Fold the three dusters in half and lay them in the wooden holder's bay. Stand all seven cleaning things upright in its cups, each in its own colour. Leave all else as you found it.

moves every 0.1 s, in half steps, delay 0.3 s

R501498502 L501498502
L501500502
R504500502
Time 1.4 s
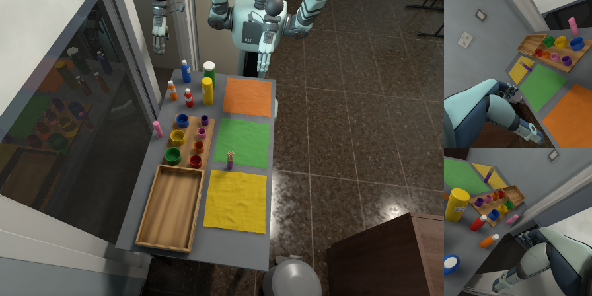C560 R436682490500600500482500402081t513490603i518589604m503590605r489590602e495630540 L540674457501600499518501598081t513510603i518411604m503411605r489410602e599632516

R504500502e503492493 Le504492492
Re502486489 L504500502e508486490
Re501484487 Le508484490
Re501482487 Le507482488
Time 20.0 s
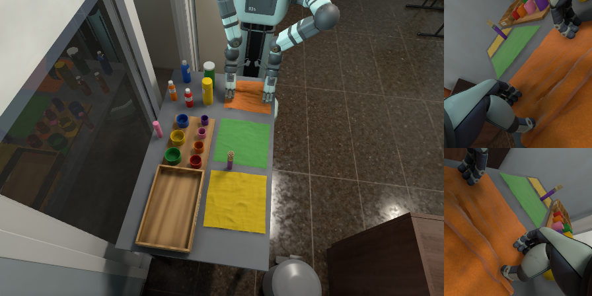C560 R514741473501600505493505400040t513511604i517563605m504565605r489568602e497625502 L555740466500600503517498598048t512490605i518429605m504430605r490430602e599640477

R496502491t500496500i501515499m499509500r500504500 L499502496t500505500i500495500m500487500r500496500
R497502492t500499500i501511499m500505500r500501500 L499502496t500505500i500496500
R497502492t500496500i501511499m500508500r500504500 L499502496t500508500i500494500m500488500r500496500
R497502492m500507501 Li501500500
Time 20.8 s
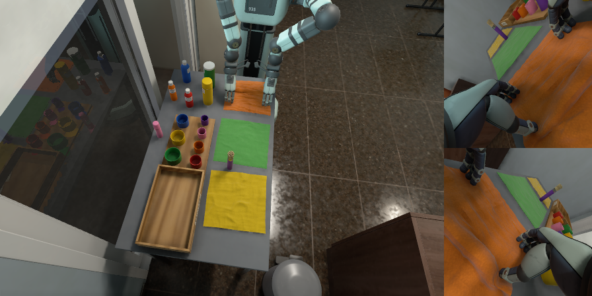C560 R513741470501600505493505400061t512505604i518583604m503574605r489575602e497625502 L555740465500600502517498598065t512497605i518420605m503418605r489422602e599640477

R497502492t500495500i500501500m500516499r500504500 L499502498t502508498i500498500
R497502495t500494500i500503500m500517499r500505500 L499500498m499497500
R498502497m500515499 Lt501503500i500499500m500496500
Ri500502500m500512499 Lt500493502i500502501m500501501r500503500
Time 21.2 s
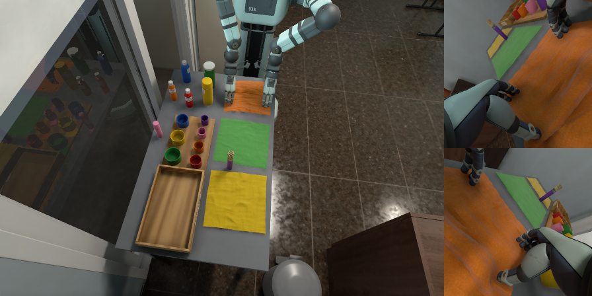C560 R513741469501600505493505400066t512501604i518580605m503579605r489579603e497625502 L555740464500600503517497598081t512507604i517418605m503410604r489417602e599640477

Lt500485503i500505501m501506501
Rm500506499 Lt500478502i500510501m500508501
Rm500504500 Lt501470500i499516501m500512501
Rm500503500 Lt501469496i499517500m500512501
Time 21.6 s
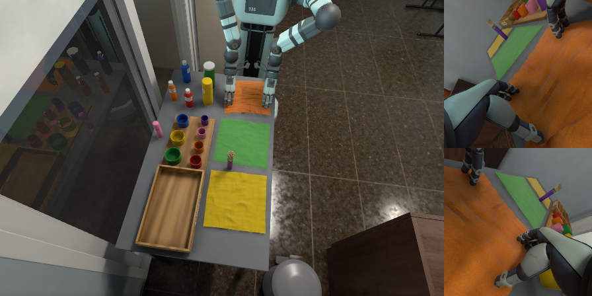C560 R513741468501600505493505400079t512495604i518584605m504590605r489584603e496625502 L555740464500600503517497598081t513507604i518417606m503409605r489418602e599639477

Rm500502500 Lt499518498i500491499m500503500r500497500
Rm500501500 Lt499528499i501484498
Rm500499500 Li501481497
Rm499498500 Li501486496
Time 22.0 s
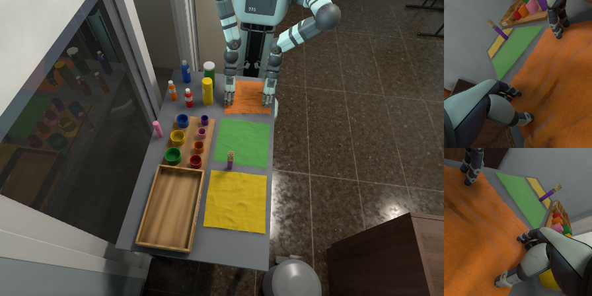C560 R513741468501600505493505400079t512495604i518584605m504590605r489584603e496625502 L555740463500600502517498599037t514474605i517431607m503418606r489419602e599639477

Rm499497501 Li500497499
Rm499497501 Li500503501m500498500
Rt500499500i500501500r500502500 Lt500501500i500505502m500497500r500499500
R499500503t500496499i500505499m500501501r500505500 L501498502t500504499i500500501m500493500r500495500
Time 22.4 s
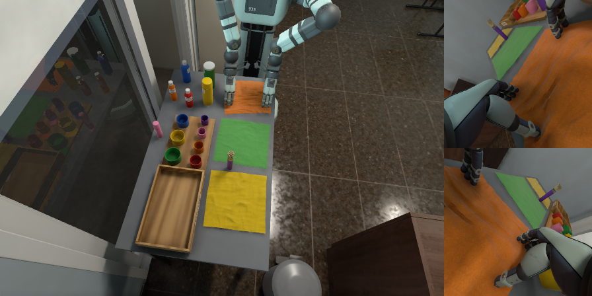C560 R513741468501600505493505400079t512495604i518584605m504589604r489584603e496625502 L555740464500600503517498598077t513504605i518411604m503418605r489417602e599639478

R499496503t500495499i500505499m500502501r500506500 L501494504t500506499i500497499m500490500r500494500
R499490506m500502501 L501488504m500490500
R501484504m500502500 L500480507m500497500
R502486506500498500500m500500499 L501478509500498500500m500502500
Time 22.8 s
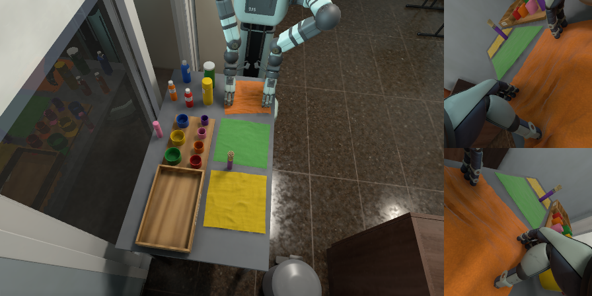C560 R513741468501600505493505400081t512493604i518587605m503589605r489588603e496625502 L555740464500600503517497598081t513507604i518413605m503414605r489413603e599639478

R502492506496496501500 L501484512497496499500
R502496506493494500500m500499500 L502492513494492499500
R502498506494494499500 L501496516494492499500
R502500506496494501500 L501502516496492501500
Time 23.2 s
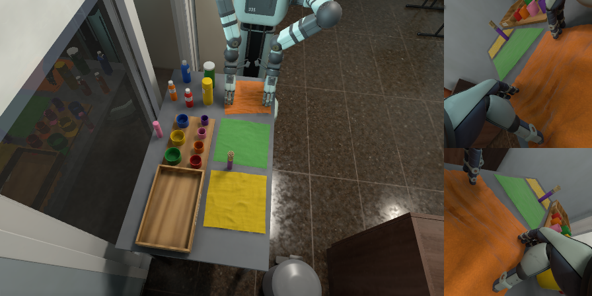C560 R513739469500600505494505400081t512490603i518589604m503590605r489591603e496623503 L555737465500600503516497599081t513511603i518415605m503409605r489410602e598636478

R502502506494492502500 L500506514496492501500
R502506506 L501512509497494499500
R501512504 L502518506
R501512502 L501518504
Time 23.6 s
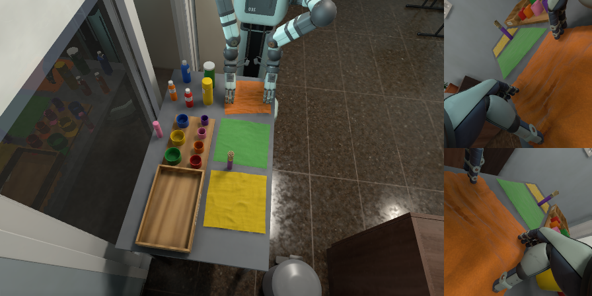C560 R513738470500600501499501400081t512489603i518589604m503590605r489591603e496623503 L555737468500600499510501599081t513511603i518415605m503410605r489410602e592637479

R500510500 L499512503
R501506502 L501506502
L501502502
hold
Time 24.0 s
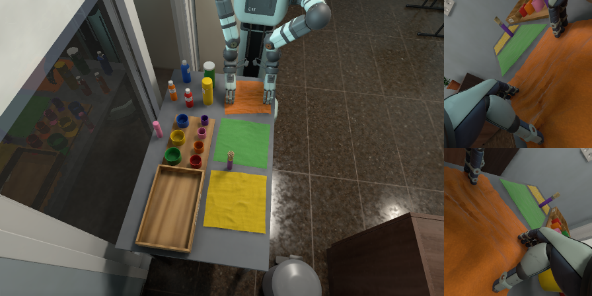C560 R514741470500600500500500400081t512489603i518589604m503590605r489591603e496625502 L555740468500600498509502600081t513511603i518415605m503410605r489410602e590640478

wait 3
R498500501 L499500503
R498504501 L499504503
R499506503 L499506503
R499508503 L499508503i500496499
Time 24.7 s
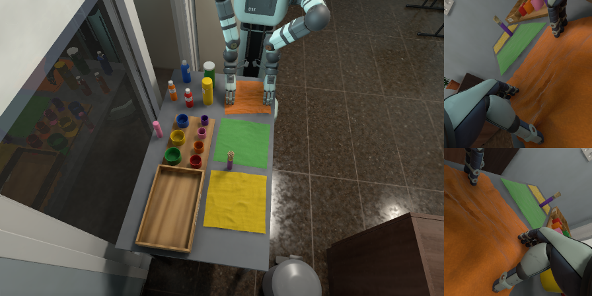C560 R514741470500600500500500400081t512489603i518589604m503590605r489591603e497626502 L556741468500600498509502600081t513511603i518415605m503410605r489410602e590640478

Li500495498
R501508502 Li500495498
Rt501500500
Li500498499
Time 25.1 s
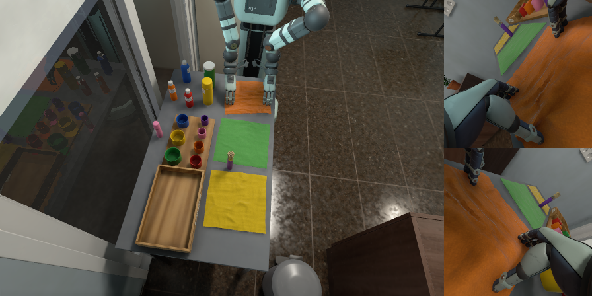C560 R514742470500600498500498400081t512489603i518589604m503590605r489591603e497627501 L555741468500600497509503600081t513511603i518413605m503410605r489410602e589641478

L501508502
hold
R499506503 Lm501500501
L499506503t500499500i500496499
hold
Rt501501500
Li500499499
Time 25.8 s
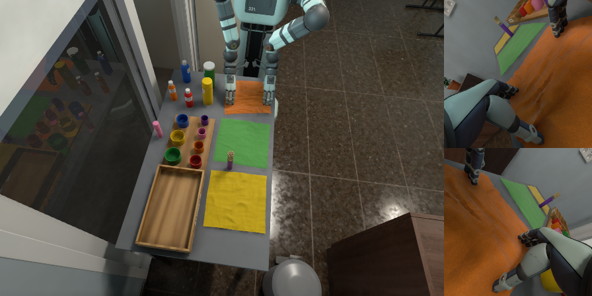C560 R514742470500600498500498400081t512489603i518589604m503590605r489591603e497627501 L555741468500600497509503600081t513511603i518413605m503411605r489410602e589641478

hold
Lt500498500
hold
Rt502502501 Lt500498500
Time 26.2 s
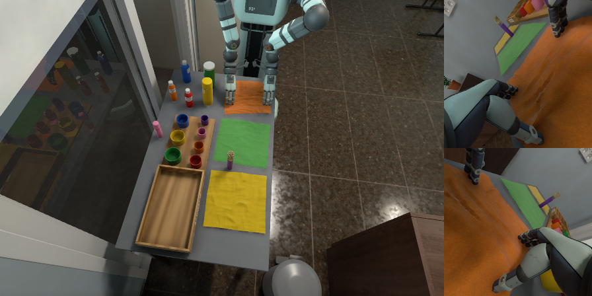C560 R514742470500600498500498400081t512489603i518589604m503590605r489591603e497627501 L555741468500600497508503600081t513511603i517413605m503410605r489410602e589641478

Lt500498500m501500501
Rt502503501 Lt501497501
Lt501496501
Rm500499501 Lt501496501
Rt502503500
Rt502504500
R500508500 Lt501499500
Rt501503501
Rt500503501
Rt500502500
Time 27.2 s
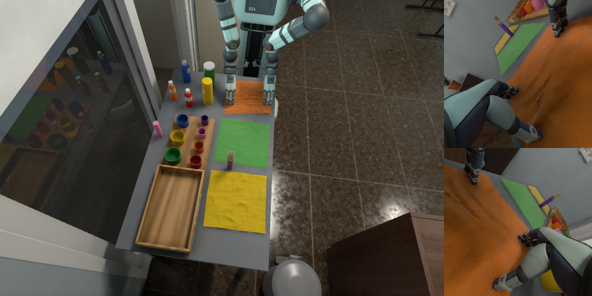C560 R514742470500600498500498400081t514492603i518589604m503590605r489591603e497627501 L556741468500600497509503600081t513507603i517414605m503410605r489410602e589641478

hold
Rt499502500 Lt500499501m500500501
Rt499501500
Lt500499500
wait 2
Lm501499500
Rt499501500
Rm500499501 Lt501499501
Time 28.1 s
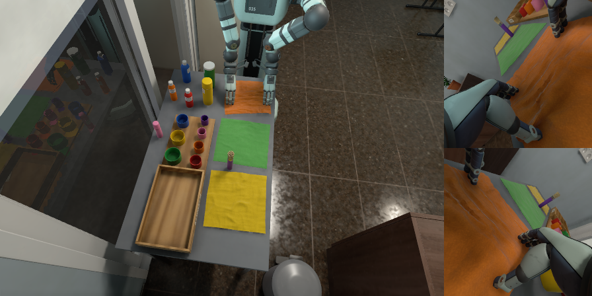C560 R514742470500600498500498400081t514493603i518589604m503590605r489591603e497627501 L555741468500600497509503600081t513507603i517414605m503410605r489410602e589641478

Rt498501500
hold
Lt500499500
Rm500500501
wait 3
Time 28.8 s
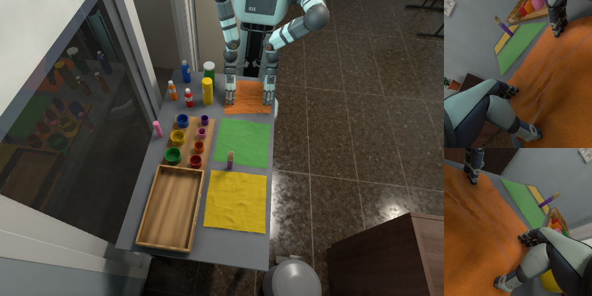C560 R514742470500600498500498400081t513493603i518589604m503589605r489591603e497627501 L556741468500600497508503600081t513506603i517413605m503410605r489410602e589641478

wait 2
R499506503503498501500
R499506503500498500500 L499508503500500500500
hold
R498508501 Lt500499500
hold
R499506503t498506502i500497501m500495500r501495500 L499506503t500495501i500501500m501504500r500504500
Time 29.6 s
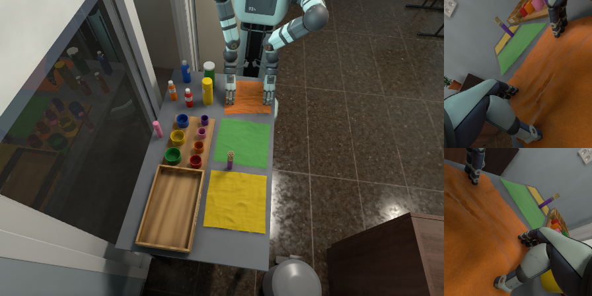C560 R514742470500600497501497400081t513493603i518589604m503589606r489591603e497627501 L555741468500600496508504600081t513507603i517413605m503411605r489410602e589641478

Rt498505502i500498501m500498500r501497500 Lt500498501i501500500m501502500r500502500
Li500499500
Rt498504500m501498500 Lt500497501m500502501
Rt498503500 Li500497499
Rm501497500 Li500499500m500503501
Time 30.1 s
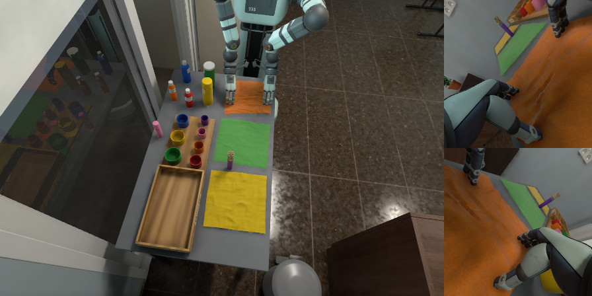C560 R514742470500600498501498400081t513493604i518587605m503589605r490587603e497627501 L556741468500600497508503600081t513507603i518415605m504411605r489413602e589641478

hold
Rt498504501m501496501
R499506503 Lm501504500
hold
R499506503500500500500t498503501m501496501
Rm501496501 L501508504m500504501
Rt498503500
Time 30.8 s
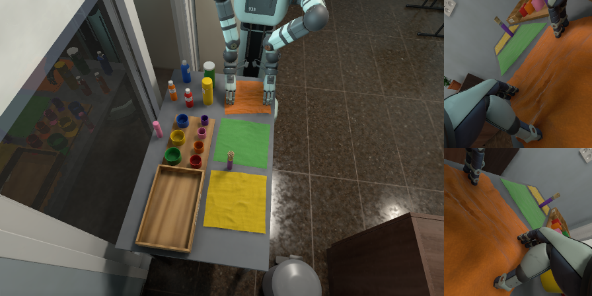C560 R514742470500600498500498400081t513493603i518587605m503588605r490587603e497627501 L555741468500600497508503600081t513507603i518414605m504412605r489413602e589641478

Rm500495500 L501506504
hold
Lm500505501
Rt498503501 L499508503
Rt498504501m501496501
Rt498504501
L501506504
R499508503t498503500
L501508504t500497500m500505501
hold
R499506503m500497501
Lm500506501
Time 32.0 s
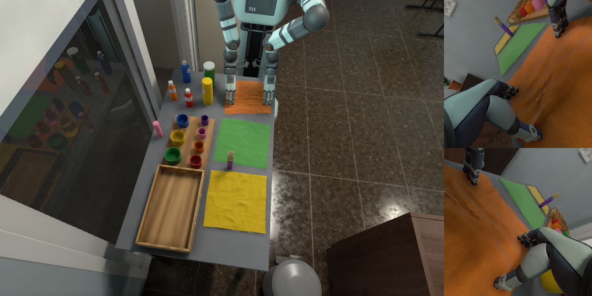C560 R514742470500600498500498400081t513493603i518587605m503587605r490587603e497627501 L555741468500600496508503600081t513507603i518414605m503412605r489413602e589641478

Rt498504501 Lt500497501
Rt498503501
Lm500506501
L501506504m500506501
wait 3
Rm501498501 Lm500507501
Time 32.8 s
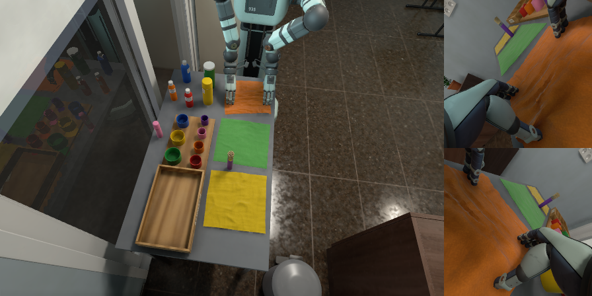C560 R514742470500600498500498400081t513493603i518587605m503587605r490587603e497627501 L555741468500600496509504600081t513507603i518414605m503412605r489413602e589641478

L501508504
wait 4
L501506504
Rm500499500
L501508504
hold
hold
hold
L501506504m500507501
Rm501499500
hold
Rt499503500
hold
hold
Rt498505502i500498501m500496501r500498500 Lt499495501i500501500m500509500r500502500
Rt498505502 Lm500510500
Ri500501500r500501500 L501508504t499494502i500499499m500506500r500499500
Rt499503501i500498500m500496500r500498500 Lt500496502i500501500m500499501r500502500
Rt500507501m500498500r500495500 Lt500491502i500498500m500502501r500506500
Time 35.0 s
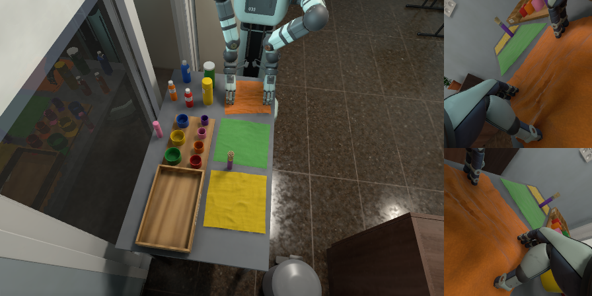C560 R514742470500600498500498400081t513493604i518586605m503587605r490586603e497627501 L555741468500600496509504600080t513507603i517415606m503415605r489414602e589641478

Rt500518502i500492502m500495501 L502508503t500487501i500501500m500503500
Rt501529501i500489502m500493501 L502508503t500481501i500504501m500506500
Rt501530501i500488502m500492501 L501506502t501474500i500509502m500508500
Rt501529499i500490501m500493500 Lt500477501r500501500
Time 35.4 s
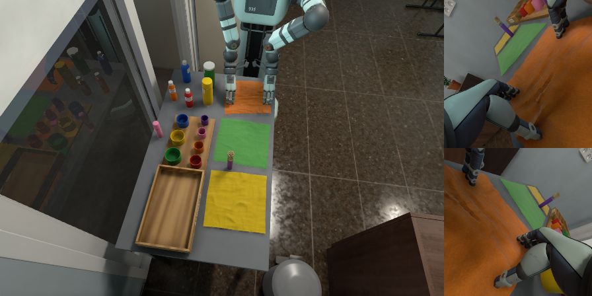C560 R514742470500600498500498400077t513494604i517583606m503586605r490583603e497627501 L555741468500600497508503600077t513506604i517416606m503416605r489418602e589641478

R499508498t502534495i500487500m500493499r499498500 L501508497t501478499i500508501m500506500r500502500
Rt502532494i500489499m500494499 Lt501482499m500504500r500503500
R498508497t503529492i500489497m500493499r500496500 Lt501481498i500507500m500504500r500503500
Rt503526488i500476491m500476497r500494500 L501506497i500507500m500504500r500504500
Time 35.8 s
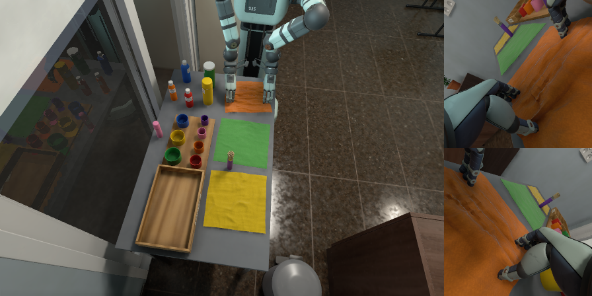C560 R514741471500600499500499400054t512508606i517571608m503577606r490581603e497626502 L555741469500600497509503600061t512495605i517421607m503423605r490420602e589641478

Rt501512494i500481493m500482498 Lt501480498i500508500m500504500r500504500
Rt498486505i500500499m500498500r500498500 Lt501486498i500507499m500505500r500506500
Rt497462508i500519501m500517502r500501500 L502504503t501492499i500505499r500506500
Rt498460507i500522501m500519502r500502500 Lt501498500i500504499m500504500r500507500
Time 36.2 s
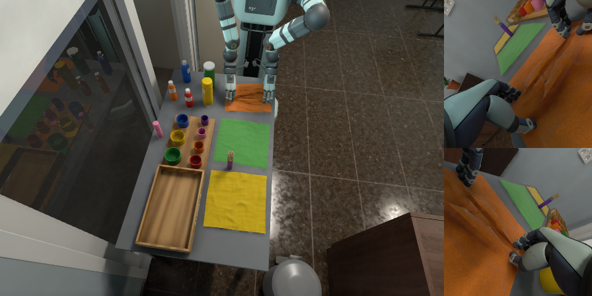C560 R514742469500600497500497400000t515545597i518554605m503560604r489576603e496627501 L555741468500600498508502600049t512488605i517425607m503427605r490424602e589640478

Rt499472502i500524500m500516501 L501506502t500501500i500502499r500506500
Rt500477500i500512499m500507500 Lt500502500m500504500r500505500
Rt500478499i500502500 L501506504r500504500
R501506509t500478498m500500499 Lr500503500
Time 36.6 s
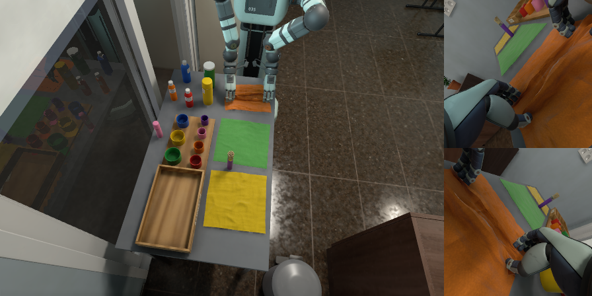C560 R514741469500600497500497400041t513518604i518572606m503573606r489576603e497626501 L555741468500600497509503600037t513480604i517430606m503431605r490432602e589641478

Rt500480498m500499500 L502506506500500500500t500501501
Rt500488498i500499500
Rt500502500r500498500 Lt500503501i500499500m500501500r500499500
R501506504t500521501i500491500m500495499r500495500 L501508504t499509501i500497500m500497500r500494500
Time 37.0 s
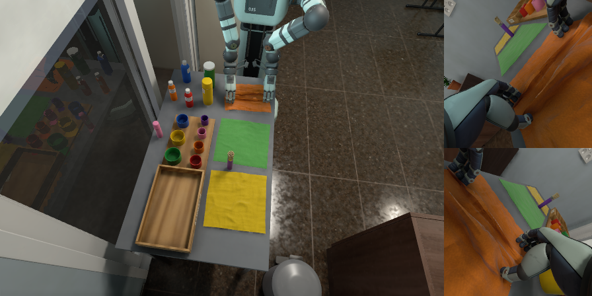C560 R514741469500600498500498400063t513501604i518577605m503577605r489576603e497626502 L555741468500600497508503600038t513482604i517431605m503432605r490437602e589641478

Rt501536498i499482500m500490499 Lt499514501i500496500m500494500r500490500
Rt502545493i499478498m500486498r500496500 L501506504t500515500i500496500m500493500r500490500
R498508497t503539492m500489499r500495500 Lt500517500
R497508495t502526493i500489497m500489499r500492500 Lt500518500m500498500
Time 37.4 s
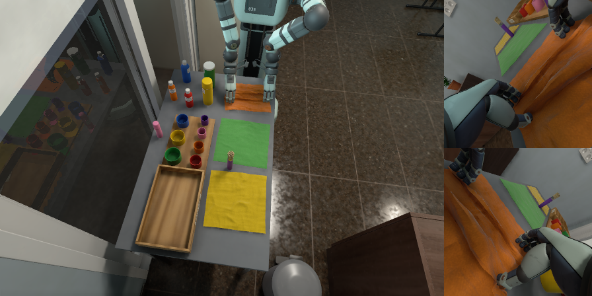C560 R514742470500600498500498400062t513499604i518572605m503575605r489573603e497626502 L555741468500600496508504600038t513481604i517429605m503432605r490433603e589641478

Rt500502500i500495499m500490500r500490500 Lt500518500
Rt499492504i500499501m500493501r500489500 Lt500518499
Rt499491504i500501501r500489499 Lt500519499
R501506509t499493503m500495500r500491499 Lt499512499m500501500
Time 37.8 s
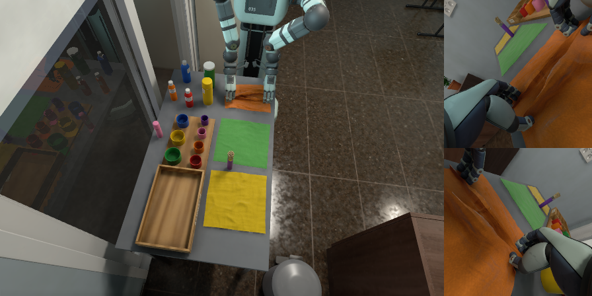C560 R514742469500600498501498400006t514538599i517553603m503561603r489566603e497627501 L555741467500600497508503600049t513488604i517426605m503426605r490425602e589640478

Rt499493502i501503501m500498500r500497500 Lt500502500i500501500r500504500
Rt499486502i501510502m500505501r500508501 L500508507t500487500i500507500m500504500r500506500
Rt499479502i500517501m500512500r500514501 Lt501474497i500514499m500507499
Rt499478502i500517501m500513501r500516500 Lt502467493i500518498m500510498r500504500
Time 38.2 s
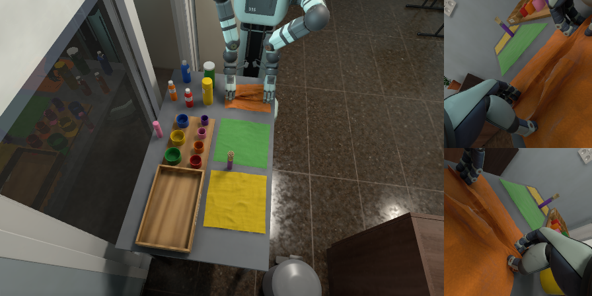C560 R514742469500600497500497400013t513530603i517553604m503559605r489553602e497627501 L556741468500600497508503600057t513496604i517426605m503426605r490425602e589640478

Rt500477501i500516500m500511500 Lt502473495i500512498m500509499r500505500
Rt500477500m500504500r500506499 L501506497t501487497i500507499m500509500r500508500
Rt500476500i500502500 Lt500502501m500507500r500510500
R499508513t500476500i500498500 Lt499507503i500501501m500505501r500510500
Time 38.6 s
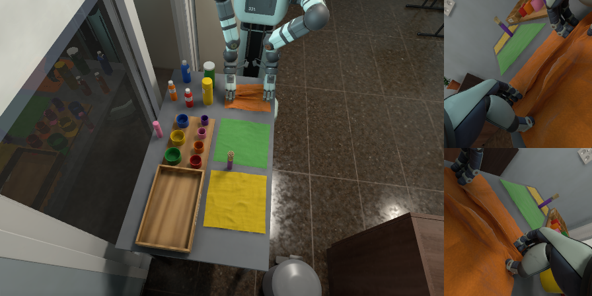C560 R514742469500600497500497400035t513522603i517569606m503570605r489568603e497627501 L555741469500600497508503600022t513472602i517441604m503434604r490432603e589641478

Rt500475499 L501506509t499507503r500508500
R499508513t500482500i500499500m500499500r500499500 Lt499506502i500499501
R501508512t500495500i500497500m500497500r500498500 Lt500506501i500498500m500502500r500500499
Rt500503500i500496500m500498500r500495500 Lt500511502i500492501m500497501r500492500
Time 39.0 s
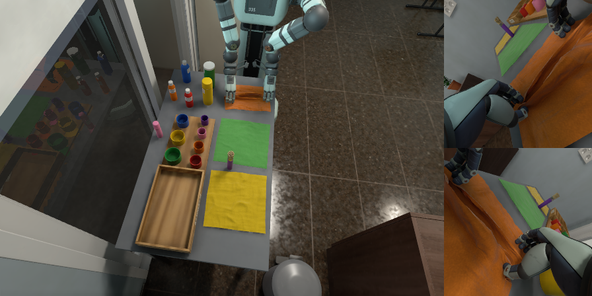C560 R514741469500600497500497400047t513513604i518572605m503572605r489572602e497626501 L555741467500600496508504600017t513471602i518445604m503439605r490443603e589641478

Rt500496500i500499500r500499500 Lt500516502i500488501m500493501r500490500
Rt500498500i500499500m500499500 Lt500517501i500489500m500492500r500489500
Ri500501500 Lt499519501i500491500m500492500r500491500
Lt499520501i500494500m500492500
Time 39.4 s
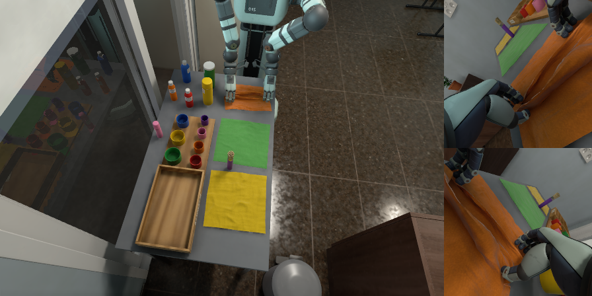C560 R514741470500600498500498400046t513511604i517569605m503570605r489569602e497626502 L555741468500600496509504600023t513474603i518440605m503438605r490441602e589641478

Rt500497501 Lt499521500i500499500
Rt500497501 Lt499522500
R499506506t500496501 Lt500522500
Rt500498501i500499500m500499500r500499500 Lt500517500m500498500
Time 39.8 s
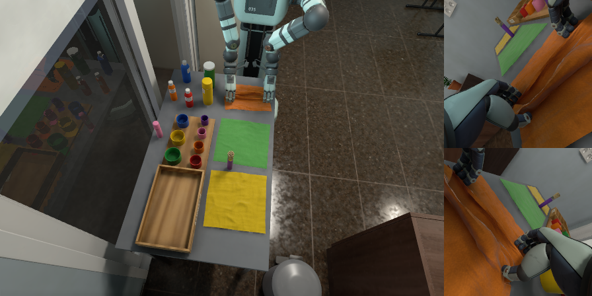C560 R514741469500600498500498400046t513511604i517570605m503570605r489570602e497626502 L555741467500600496508504600039t513481603i518429605m503430605r490430603e589641478

Rt500501500r500496500 Lt500505501i500503500m500504500r500502500
Rt500507499i500496500m500498500r500494500 Lt500496500i500505500m500503500r500505500
R499506506t500500499i500498500r500499500 Lt501481497i500513498m500507499
Rt500499500 Lt503470491i500520496m500511498r500505500
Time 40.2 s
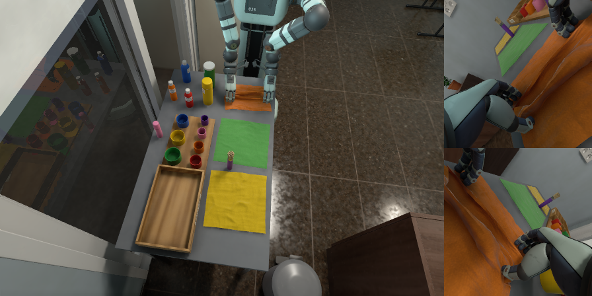C560 R514741469500600498500498400046t513511605i517569605m503569605r489569602e496626502 L555741467500600496508504600047t513488604i518430605m503427605r490430603e589640478

L501506502t502474493i500515497r500505500
Rt500498501 Lt501489497i500507499m500508499r500507500
Rt500498501 Lt499505503i500501501m500507501r500509500
Lt499509504i500499501m500505501
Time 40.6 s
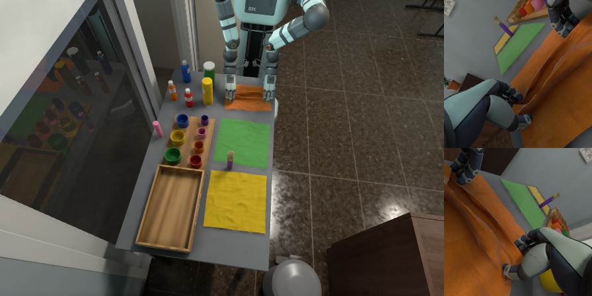C560 R514741470500600498500498400042t513513604i517567605m503567605r489567602e497626502 L556741468500600497508503600013t514467600i518447603m503435604r490436603e589641478

Lt499509504i500498502r500506499
Rt499498500 Lt499507502r500504499
Lt500505502i500498501m500504500
Lr500502500
